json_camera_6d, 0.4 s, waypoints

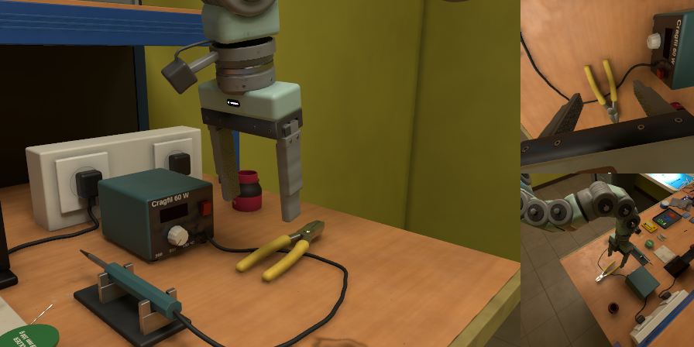R -1 31 564, 9 89 45, -77 -22 60, 84. Base. Camera 269, 0 -97 -26
{"arm": {"position": [-0.001, 0.031, 0.564], "rotation": [-0.633, 0.399, -0.664, -0.768, -0.219, 0.601], "gripper": 0.084}, "base": [0.000, 0.000, 0.000]}

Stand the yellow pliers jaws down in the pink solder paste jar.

{"arm": {"position": [0.018, 0.067, 0.590], "rotation": [-0.519, 0.666, -0.536, -0.801, -0.159, 0.578], "gripper": 0.084}, "base": [0.000, 0.000, 0.000]}
